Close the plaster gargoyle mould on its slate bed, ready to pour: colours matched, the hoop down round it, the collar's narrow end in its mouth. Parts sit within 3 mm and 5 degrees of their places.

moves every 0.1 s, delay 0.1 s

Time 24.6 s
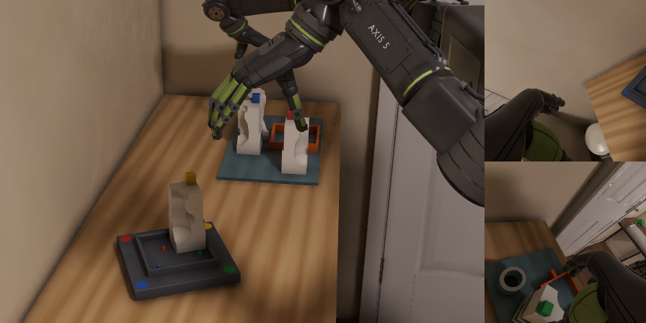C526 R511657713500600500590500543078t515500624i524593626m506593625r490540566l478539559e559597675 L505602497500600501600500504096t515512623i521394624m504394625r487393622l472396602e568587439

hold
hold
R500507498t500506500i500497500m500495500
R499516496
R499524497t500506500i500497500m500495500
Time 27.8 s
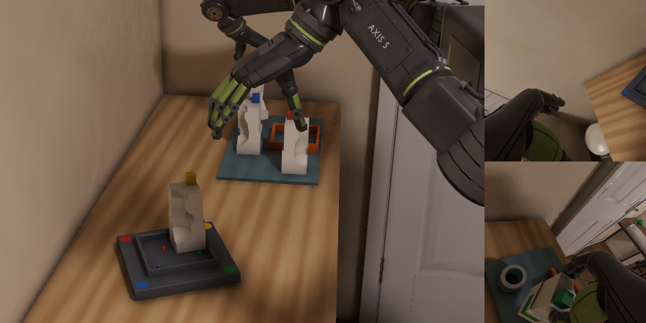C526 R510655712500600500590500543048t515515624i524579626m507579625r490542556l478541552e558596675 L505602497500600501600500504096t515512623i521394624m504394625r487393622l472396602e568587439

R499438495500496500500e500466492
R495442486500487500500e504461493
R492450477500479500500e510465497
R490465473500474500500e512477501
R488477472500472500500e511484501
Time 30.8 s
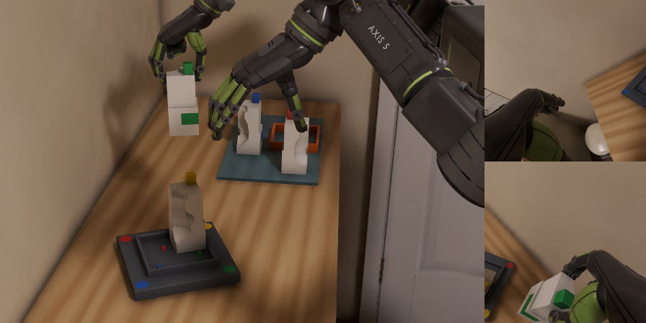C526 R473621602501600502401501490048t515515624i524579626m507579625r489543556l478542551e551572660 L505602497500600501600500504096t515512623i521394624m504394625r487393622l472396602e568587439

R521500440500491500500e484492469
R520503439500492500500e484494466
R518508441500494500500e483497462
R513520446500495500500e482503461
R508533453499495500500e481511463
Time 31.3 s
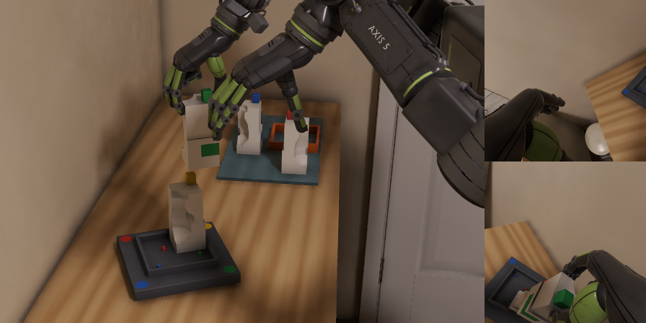C526 R483623569501600503404502473048t515515624i524579626m507579625r489543556l478542551e542568643 L505602497500600501600500504096t515512623i521394624m504394625r487393622l472396602e568587439

R503547469e482521473
R498555486e485527483
R497553499e488527490
R497544504500501500500e491524494
R499531504500502500500e494518495
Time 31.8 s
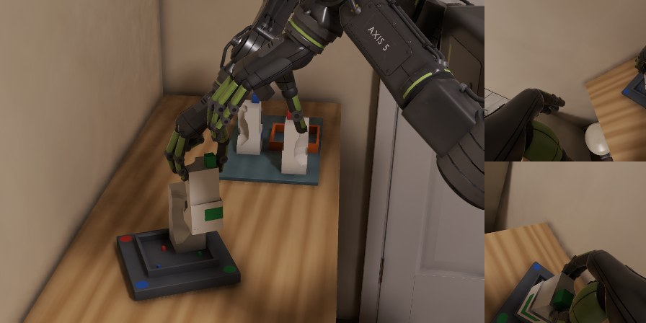C526 R483649554501600503405502469048t515515624i524579626m507579625r489543556l478542551e534579630 L505602497500600501600500504096t515512623i521394624m504394625r487393622l472396602e568587439

R500521502e496513496
R500509502
hold
hold
hold
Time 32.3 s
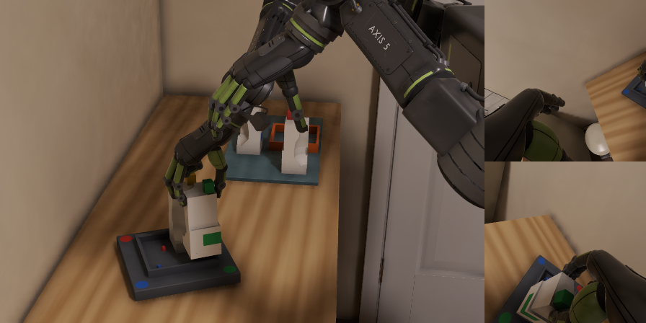C526 R482659555501600503404502471048t515515624i524579626m507579625r489543556l478542551e532584629 L505602496500600501600500504096t515512623i521394624m504394625r487393622l472396602e568587439

hold
hold
R501498502
R501498503
hold
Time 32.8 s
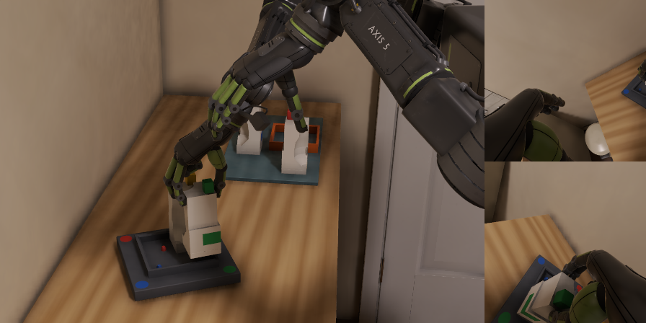C526 R482659555501600503404502471048t515515624i524579626m507579625r489543556l478542551e532585629 L505602497500600501600500504096t515512623i521394624m504394625r487393622l472396602e568587439

hold
hold
R500499501500500501500
R499500502
R497502503501501501500
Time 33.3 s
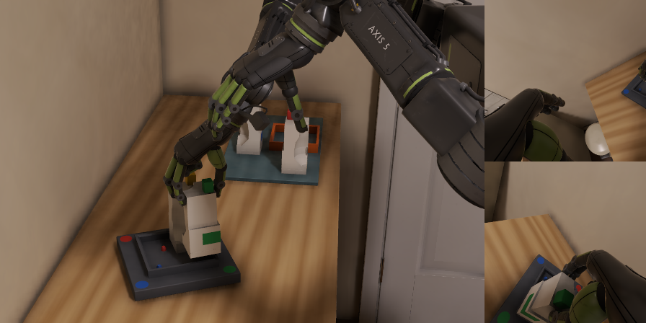C526 R481660556500600503404501471048t515515624i524579626m507579625r489543556l478542551e532585629 L505602497500600501600500504096t515512623i521394624m504394625r487393622l472396602e568587439

R496504504
R497503503500500501500
R498501503500500501500
R499499502
hold
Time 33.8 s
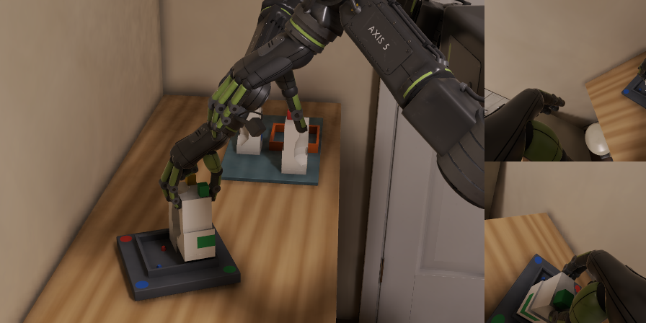C526 R479662557499600504404500471048t515515624i524579626m507579625r489543556l478542551e532586629 L505602497500600501600500504096t515512623i521394624m504394625r487393622l472396602e568587439

hold
R501498502501500502500
R500499503
R500499503501500501500
R501499502
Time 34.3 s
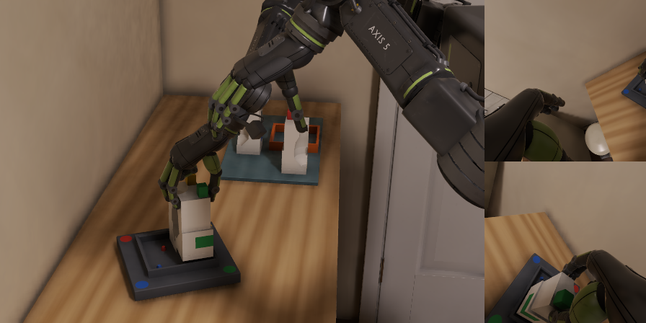C526 R479663557497600505404499472048t515515624i524579626m507579625r489543556l478542551e531587629 L505602497500600501600500504096t515512623i521394624m504394625r487393622l472396602e568587439

R501500501
R501502501
R501503501
R502503501499500499500
R502504501
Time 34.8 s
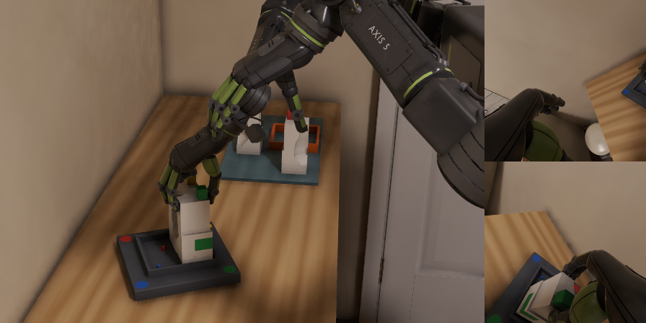C526 R479664558497600505404499472048t515515624i524579626m507579625r489543556l478542551e531588629 L505602497500600501600500504096t515512623i521394624m504394625r487393622l472396602e568587439

R501504502
R501504501
R501502501
hold
hold
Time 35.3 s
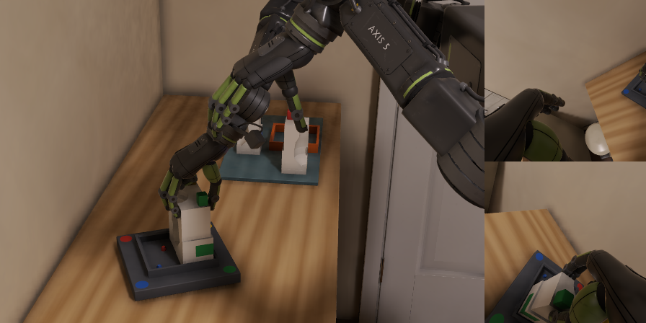C526 R479667558498600505404499472048t515515624i524579626m507579625r489543556l478542551e531590629 L505602497500600501600500504096t515512623i521394624m504394625r487393622l472396602e568587439

hold
hold
R501499501
hold
R502499501
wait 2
Rt502527494i499487498m499487497
R501498501t501509499i500496500m500496500
R501497501t500499500i500501500m500501500
R501495501t500497500i500503500m500503500
R502487500t500495500i500505500m500505500e501491498
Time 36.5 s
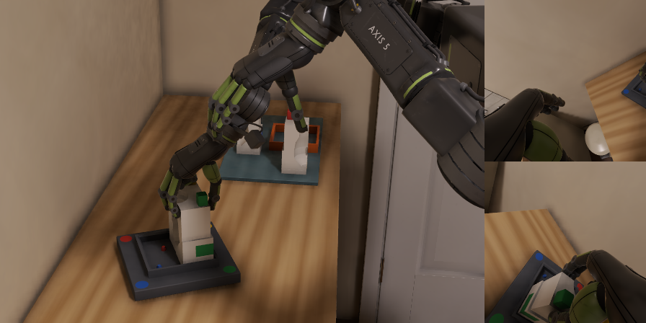C526 R479667558498600505404500472053t515513625i524581626m507581626r489543556l478542551e531589629 L505602497500600501600500504096t515512623i521394624m504394625r487393622l472396602e568587439

R502477500t500485499i500514499m500514499r500498504l501498504e503485500
R501467499499500500500t500488500i500511500m500511500r500499504l500499503e504483502
R501462499498501499500t500493500i500505500m500505500r500498507l501498506e505483504
R501466500497500499500m500499500r500500504l500499503e505485505
R502477500497500499500t500501500r500500504l500500503
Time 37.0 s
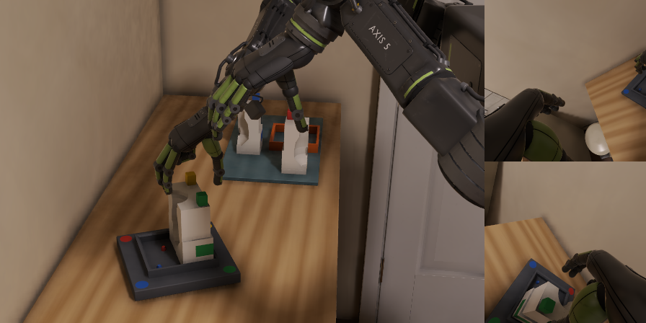C526 R479652557499600503404499472077t515501624i524593626m507593626r490541561l478540556e533582630 L506602497500600501600500504096t515512623i521394624m504394625r487393622l472396602e568587439

R501488500498500499500t500501500r500500502l500500502
R501495501499500499500r500500502
hold
R501499501r500500501l501500501
Rr500499501 B500500499
B500500489
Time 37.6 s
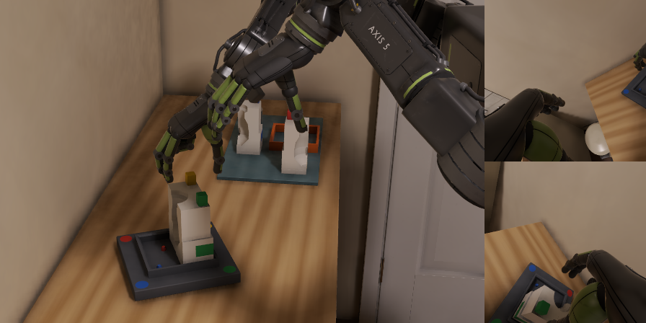C526 R479648556500600500404500472074t515502624i524592626m507591625r490541565l478540558e534579632 L505602497500600501600500504096t515512623i521394624m504394625r487393622l472396602e568587439

Rr500499501l500499501 B501500472
B501499456
B501499449
B501499453
B501500467
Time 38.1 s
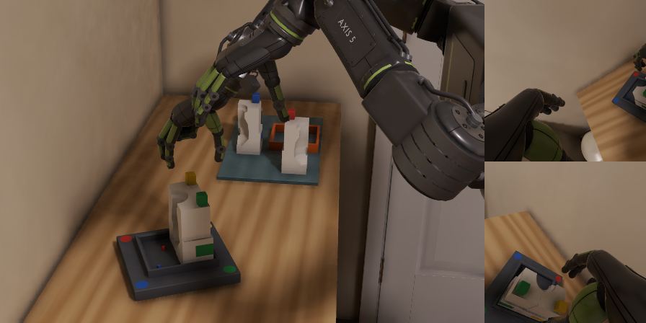C526 R480648576500600500401500485074t515502624i524592626m507591625r490540566l478539560e545579644 L498602513500600501600500491096t515512623i521394624m504394625r487393622l472396602e550587449

B500500486
hold
hold
hold
hold
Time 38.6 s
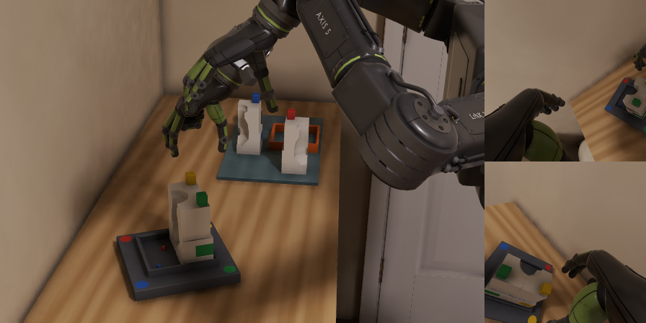C526 R481648581500600500401500489074t515502624i524592626m507591625r490540566l478539560e547579646 L496602517500600501599500487096t515512623i521394624m504394625r487393622l472396602e548587450

hold
hold
hold
hold
R507500510
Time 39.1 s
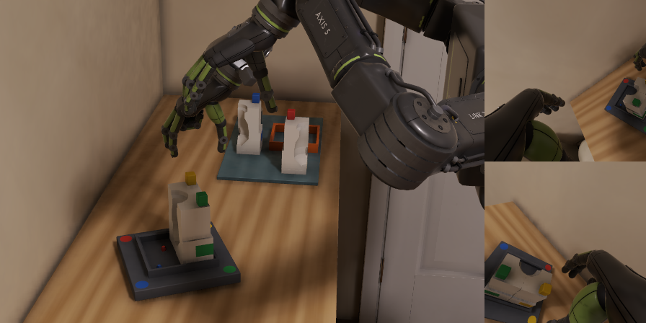C526 R481648581500600500401500489074t515502624i524592626m507591625r490540566l478539560e547579646 L496602518500600501599500487096t515512623i521394624m504394625r487393622l472396602e548587450

R513501521500501500500
R521502534500502500500
R528504544500503500500e524498539
R533505552499505500500e530499542
R535505554499507500500
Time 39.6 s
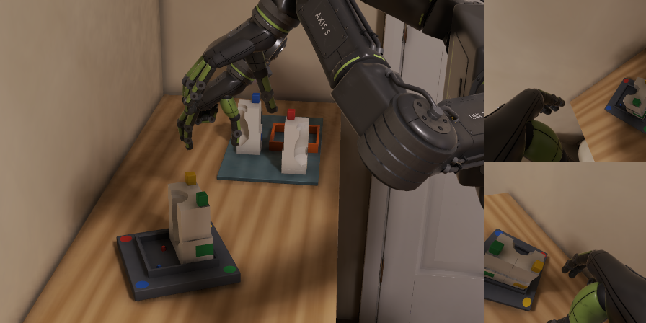C526 R490650597500600500400500493074t515502624i524592626m507591625r490540566l478539560e558579663 L496602518500600501599500487096t515512623i521394624m504394625r487393622l472396602e548587450

R535505555500510499500
R534506555501513499500
R534506555500516499500e541508533
R534506555500520499500e543512531
R534505555501524500500e543520528
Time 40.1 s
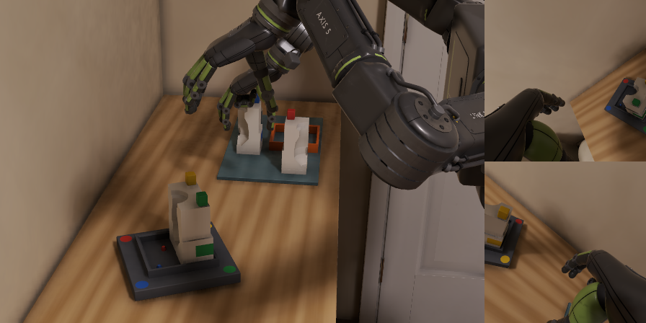C526 R507653623500600499401500513074t515502624i524592626m507591625r490540566l478539560e576583680 L496602518500600501599500487096t515512623i521394624m504394625r487393622l472396602e548587450

R534506554501527500500
R533505553501529499500
R531505550501529499500
R527504544500528499500
R524503538501525499500
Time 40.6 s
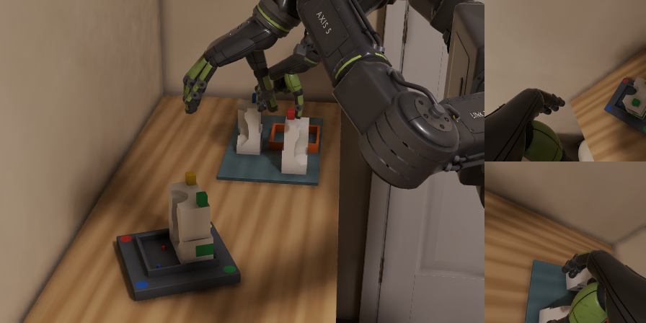C526 R527657654499600499422500562074t515502624i524592626m507591625r490540566l478539560e603594692 L496602518500600501599500487096t515512623i521394624m504394625r487393622l472396602e548587450

R518502529501519499500
R512501519501513500500
R506500509
hold
R500499500
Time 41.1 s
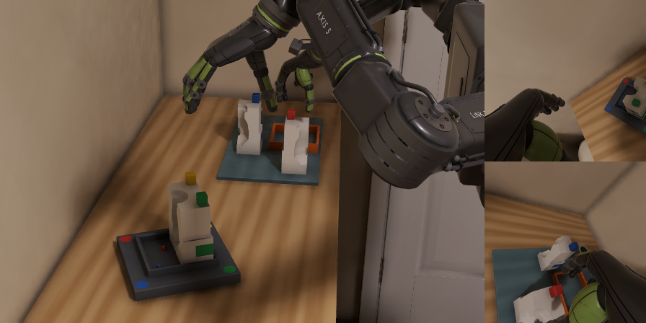C526 R534658665499600500440500580074t515502624i524592626m507591625r490540566l478539560e609597693 L496602518500600501599500487096t515512623i521394624m504394625r487393622l472396602e548587450

hold
R501501499t500505500i500497500m500495500
R501508499
R500516499i500497500m500495500
R500525500500501500500t500504500i500496500m500495500
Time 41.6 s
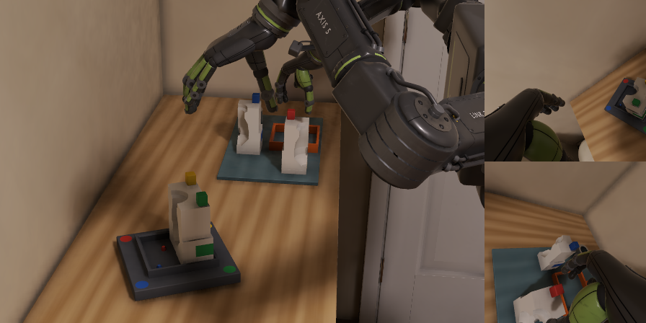C526 R534661665500600500440500580067t515506624i524589626m507587625r490540566l478539560e607598693 L496602518500600501599500487096t515512623i521394624m504394625r487393622l472396602e548587450

R501529500t500504500m500495500
R501524499500500500500t500504500i500496500m500495500e493509500
R501516499t500504500i500496500m500495500
R502508500t500504500i500496500m500495500
Rt500504500i500496500m500495500
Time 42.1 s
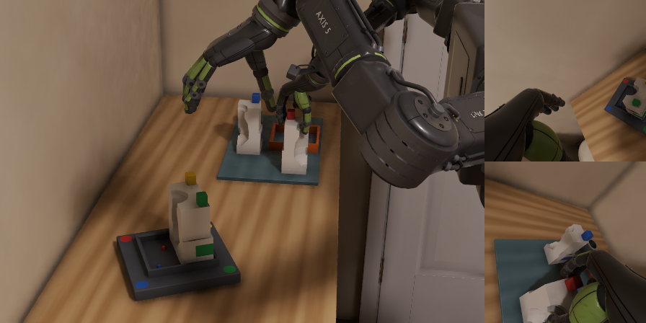C526 R533673665500600500440500580056t515511624i524583626m507580626r490540566l478539560e604601693 L496602518500600501599500487096t515512623i521394624m504394625r487393622l472396602e548587450

Rt500504500i500495500m500500499
R501498499t500504500i500495500m500501500
Rt500499500i500495500
Ri500494500
Rt500501500i500499500m500499500
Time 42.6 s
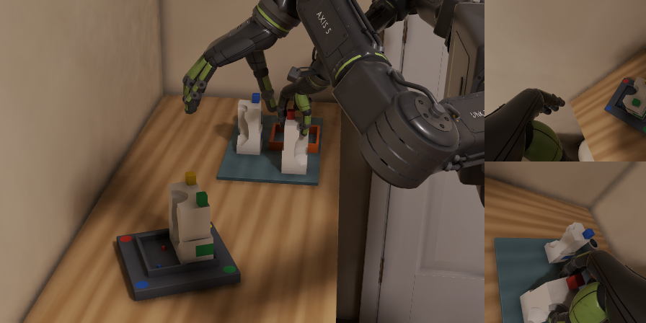C526 R533673665500600500440500580050t515513625i524576626m506580626r490540566l478539560e604601693 L496602518500600501599500487096t515512623i521394624m504394625r487393622l472396602e548587450

Rt501515498i499494498m500493498r500500499l501501498
Rt502528494i498488497m499487496r500500497
R501498499t503535490i498483496m499483495l501501497
R500495499t502533491r500500497
R500491500t502534491i498481496m500482496r500500497l501500498
R500484500r500500497l500500498
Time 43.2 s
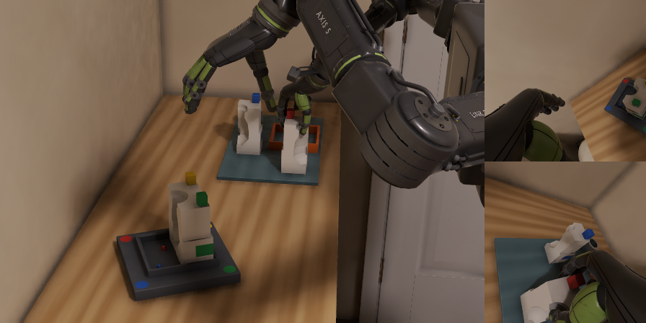C526 R533672665500600500440500580044t515517624i524575625m505577625r490540562l479540556e605601693 L496602518500600501599500487096t515512623i521394624m504394625r487393622l472396602e548587450

R501480499r500500497l500500498
R501480499t503534490m501484495r500501497l500500498
R501483499
R501490499r500501497l500501498
hold
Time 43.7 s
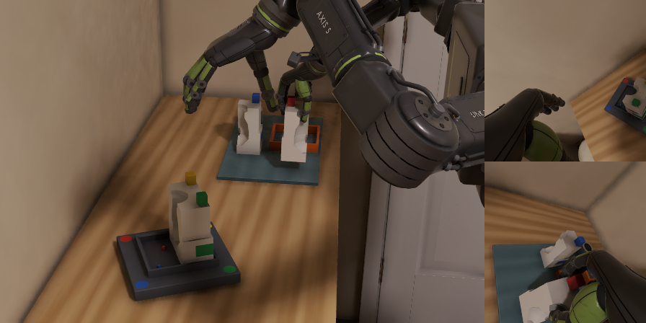C526 R533664665500600500440500580044t515517624i525574625m506577625r490541559l479540554e607600693 L496602518500600501599500487096t515512623i521394624m504394625r487393622l472396602e548587450

hold
Rr500501499l500501498
hold
hold
R500497498r500501499
hold
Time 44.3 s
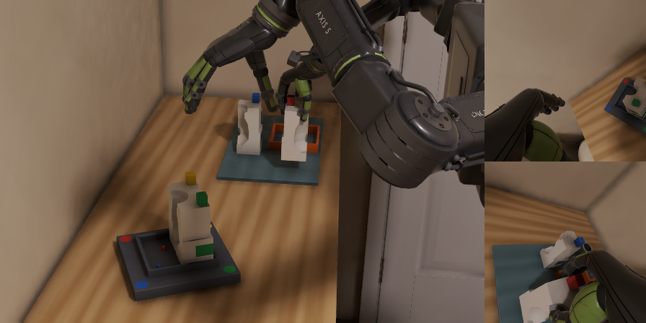C526 R533664665500600500440500580044t515517624i525574625m506577625r490542557l478542551e607600693 L496602518500600501599500487096t515512623i521394624m504394625r487393622l472396602e548587450

hold
hold
R496494493500499500500
R489490485500498500500
R480485475500497500500
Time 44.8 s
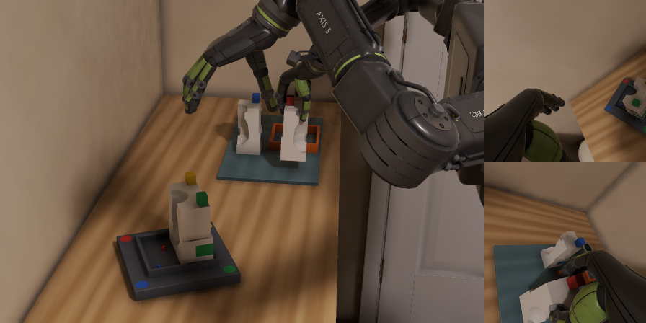C526 R532663663500600500439500579044t515517624i525574625m506577625r490542556l478542551e603598693 L496601518500600501599500487096t515512623i521394624m504394625r487393622l472396602e548587450

R474482468500496500500
R468478461500495500500e452480481
R465475456500495500500
R464473454501494500500
R463473454500494501500
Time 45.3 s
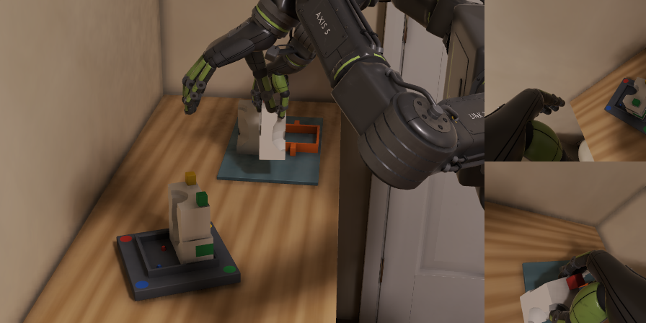C526 R515653644500600500433500574044t515517624i525574625m506577625r490542556l478542551e577589682 L496602518500600501599500487096t515512623i521394624m504394625r487393622l472396602e548587450

R463474455500494501500
R463474455500494500500e461484463
R463474455500494500500e464484460
R463473455500494501500e468487459
R464474455500494501500e471490457
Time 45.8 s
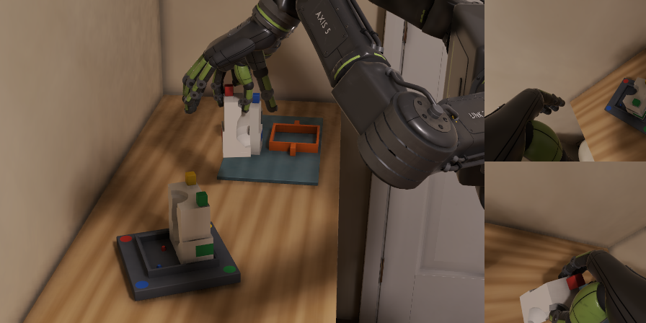C526 R494640620501600500425500566044t515517624i525574625m506577625r490542556l478542551e557582662 L496602518500600501599500487096t515512623i521394624m504394625r487393622l472396602e548587450

R463473456500494501500e473492454
R463473456500494501500e476493451
R463474456501494501500e479495448
R463474456501494501500e482497444
R464476456500495501500e485501441
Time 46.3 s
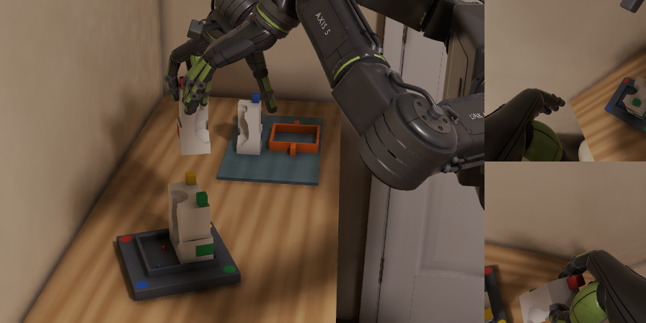C526 R475628598501600501419500558044t515517624i525574625m506577625r490542556l478542551e546578641 L496602518500600501599500487096t515512623i521394624m504394625r487393622l472396602e548587450

R467484459500495502500e488506441
R470492463500495502500e491515442
R475508468500496501500
R482531474500497501500
R491550482501497501500
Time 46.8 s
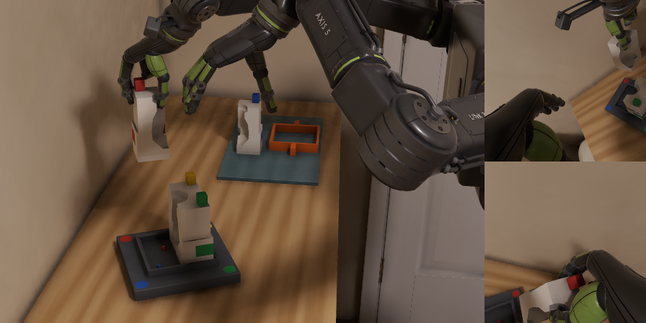C526 R457623575501600501414501550044t515517624i525574625m506577625r490542556l478542551e540583610 L496602517500600501599500487096t515512623i521394624m504394625r487393622l472396602e548587450

R499559492
R505558498e496539504
R506550501e497536505
R506539500499500501500
R505526500
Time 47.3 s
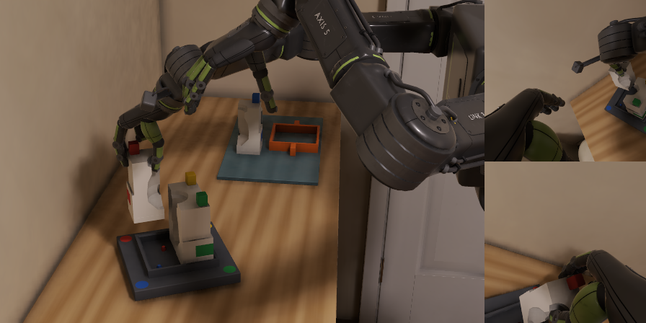C526 R455655570501600502412500548044t515517624i525574625m506577625r490542556l478542551e538604606 L496602518500600501599500487096t515512623i521394624m504394625r487393622l472396602e548587450

R504515500
Rt504535490
R502499501
hold
hold
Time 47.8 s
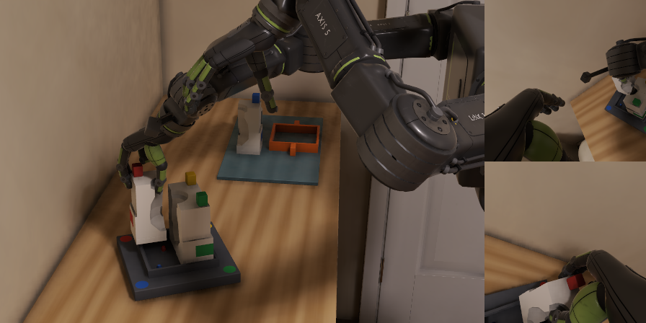C526 R456661569500600501412499548044t515517624i525574625m506577625r490542556l478542551e538607606 L496602518500600501599500487096t515512623i521394624m504394625r487393622l472396602e548587450

hold
hold
R503497502
R503497503
hold
hold
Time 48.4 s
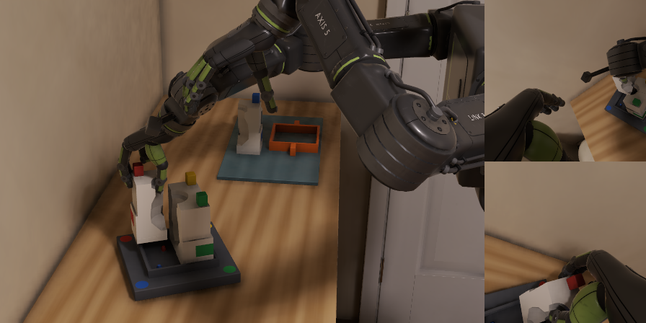C526 R456661570500600501412499548044t515517624i525574625m506577625r490542556l478542551e538606607 L496602518500600501599500487096t515512623i521394624m504394625r487393622l472396602e548587450

hold
R503499501
R505501501
R506503502500499499500
R507503502
R506503502
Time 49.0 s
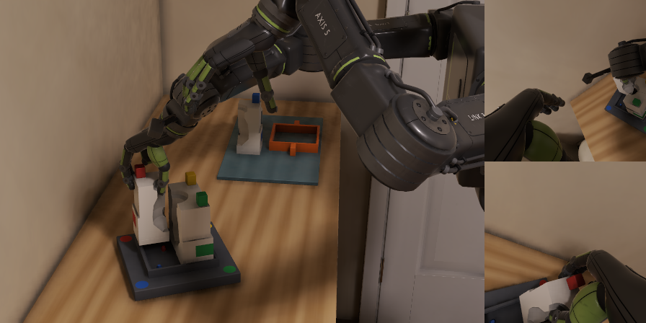C526 R457663570501600501412500548044t515517624i525574625m506577625r490542556l478542551e538607609 L496602518500600501599500487096t515512623i521394624m504394625r487393622l472396602e548587450

R505502501
hold
hold
hold
R504498500500499499500
R506499499499499498500
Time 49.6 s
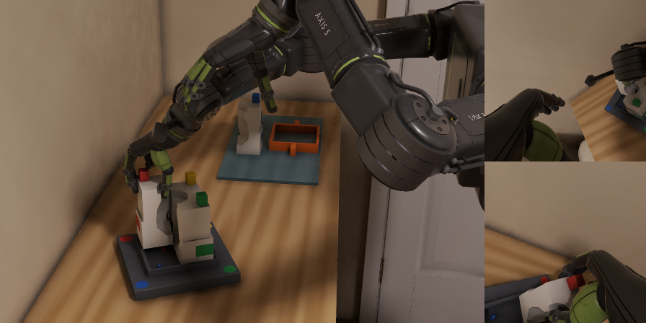C526 R458664570501600501412500548044t515517624i525574625m506577625r490542556l478542551e538608610 L496602518500600501599500487096t515512623i521394624m504394625r487393622l472396602e548587450

R505499499
R503499500
R502500501
R502502501
R502502501501500500500
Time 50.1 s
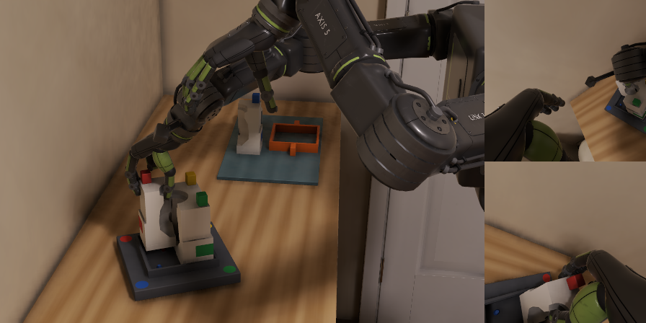C526 R460665569503600501412502547044t515517624i525574625m506577625r490542556l478542551e538608610 L496602518500600501599500487096t515512623i521394624m504394625r487393622l472396602e548587450

R503502500501500501500
R503503500e501510497
R502504501
R502505502
R502502501
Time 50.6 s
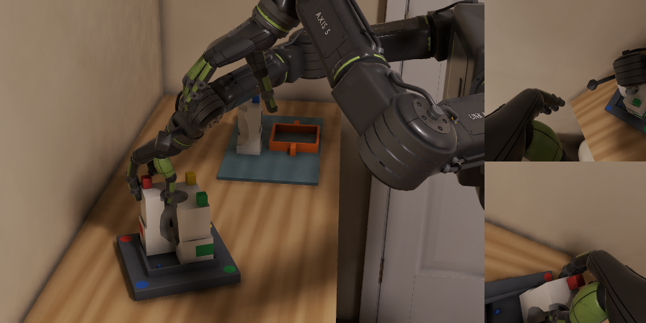C526 R460668569502600502412501547044t515517624i525574625m506577625r490542556l478542551e538612610 L496602518500600501599500487096t515512623i521394624m504394625r487393622l472396602e548587450

R502500501
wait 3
Rt501518497i498491499m501491498
R502497501t500501500i500500501m500499500
Rt500498500i500502500m500502500
R501495501t500496500i500504500m500504500
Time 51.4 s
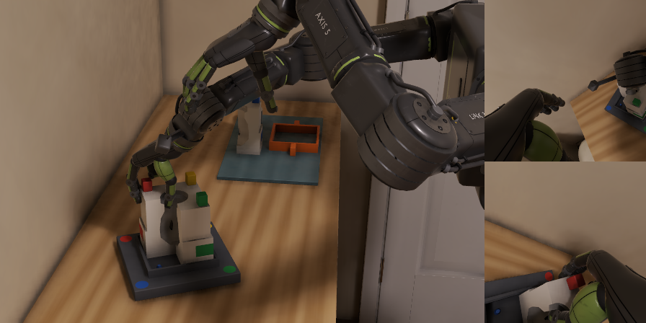C526 R460669569502600502412501547046t516516624i525575626m506578626r490542556l478542551e538612610 L496602518500600501599500487096t515512623i521394624m504394625r487393622l472396602e548587450

R501486501t500490499i500510499m500510499r500499502l500499501
R502475502t500484499i499516499m500517499r500497503l501498505
R505462509500504501500t500489500i499512500m500511500r500498506l500499504
R508454518500508500500t500495500i499506500m500504500r500499504l501498504
R517459533499515500500t500501500m500498500r500500503l501499504e499478528
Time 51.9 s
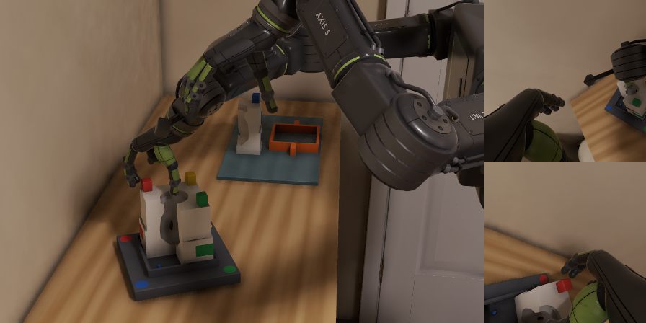C526 R461657571501600502413500550077t515500624i524592625m506594625r490540560l478540555e537605614 L496602517500600501599500487096t515512623i521394624m504394625r487393622l472396602e548587450

R526470547499521500500r500500502l501499504e501483538
R534481554500525500500r500500502l500501503e504490542
R538489554500526500500r500500502l500500502e507498542
R540493553500526500500r500500502l500500501e511492543
R541496553499525499500r500500502e514480542
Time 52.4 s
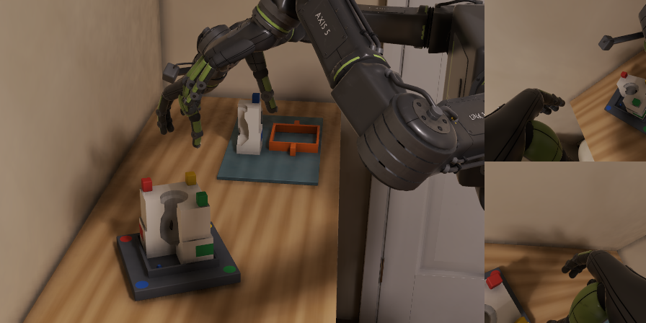C526 R475645593500600501437500577074t515502624i524591625m506592625r490540564l479539559e540600633 L496602518500600501599500487096t515512623i521394624m504394625r487393622l472396602e548587450

R541498554500525499500e517470538
R539497556500527499500r500500501e520466534
R535497558500528499500e523466531
R531497561500528499500e524466526
R524497564500529499500e524472523
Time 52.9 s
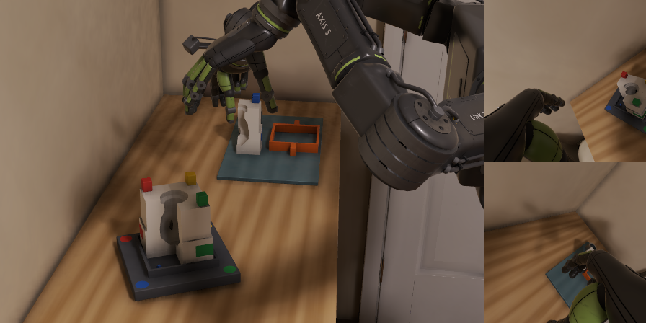C526 R495643622500600500480500598074t515502624i524591625m506592625r490540566l479539559e550585654 L496602518500600501599500487096t515512623i521394624m504394625r487393622l472396602e548587450

R518496565500530499500e521487523
R511496566500530499500e517500522
R506497567500530500500e513506518
R504497567501530500500e509508513
R504498567501530500500e505509509
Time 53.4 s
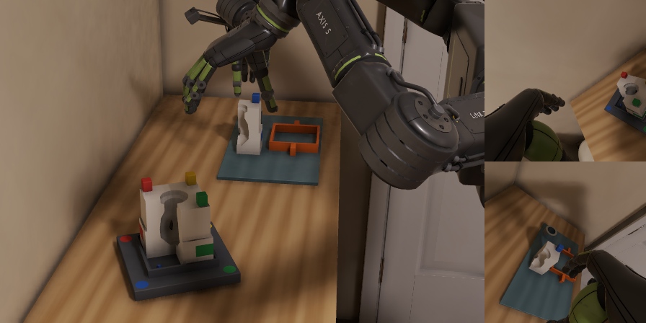C526 R504642656500600499534501594074t515502624i524591625m506592625r490540566l479539559e561579666 L496602518500600501599500487096t515512623i521394624m504394625r487393622l472396602e548587450

R507502565501529500500
R510510561502527500500
R512523548502522500500
R511533533501515500500
R506532516501507501500
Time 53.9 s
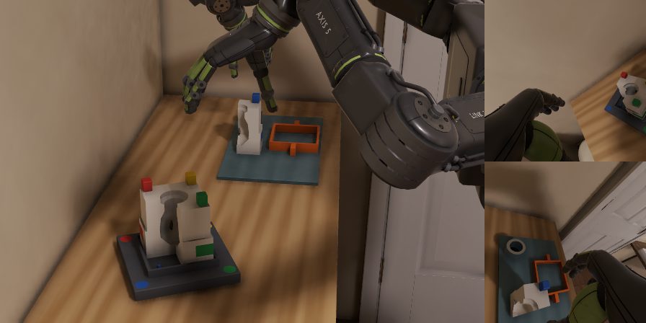C526 R507647689500600499576500565074t515502624i524591625m506592625r490540566l479539559e563587671 L496602518500600501599500487096t515512623i521394624m504394625r487393622l472396602e548587450

R502524504501502501500
R501512499
R501503498
hold
hold
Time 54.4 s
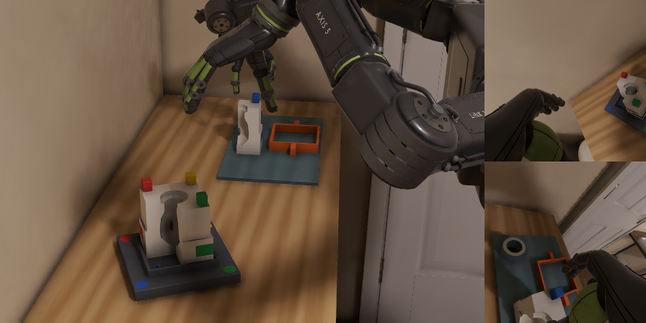C526 R509658693500600500580500560074t515502624i524591625m506592625r490540566l479539559e562593672 L496602518500600501599500487096t515512623i521394624m504394625r487393622l472396602e548587450

hold
hold
R501499499
R501499498
hold
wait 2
